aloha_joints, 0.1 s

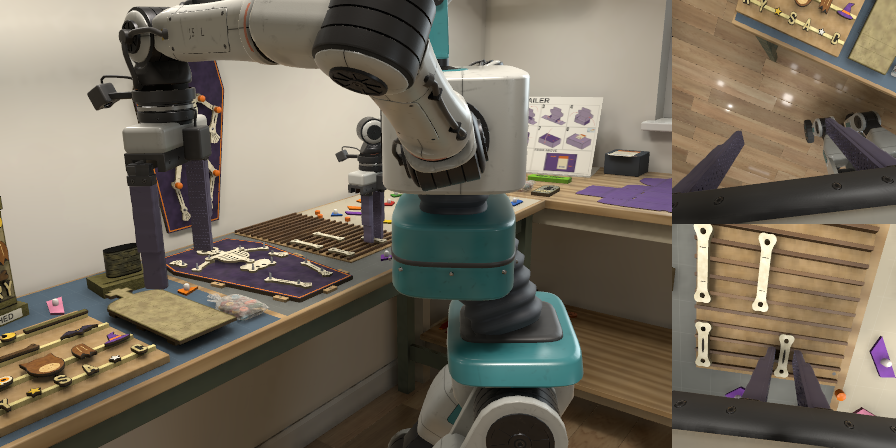R joints 68 111 -88 130 84 -71 51, 236 -457 24, 0 0 -100, -51 -86 0, 28. L joints -13 117 27 114 118 -90 34, 360 362 237, 0 0 -100, 0 -100 0, 128. Torso joints 324. Base. Camera 31 1057 478, 19 -95 -27, -98 -18 -4
[-0.230, 2.036, 0.473, 1.997, 2.068, -1.566, 0.590, 1.00, 1.184, 1.937, -1.536, 2.276, 1.460, -1.234, 0.892, 0.22, 0.324, 0.000, 0.000, 0.000]

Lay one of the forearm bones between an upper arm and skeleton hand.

[-0.230, 2.036, 0.473, 1.997, 2.068, -1.566, 0.590, 1.00, 1.184, 1.937, -1.536, 2.276, 1.460, -1.234, 0.892, 0.07, 0.324, 0.000, 0.000, 0.000]
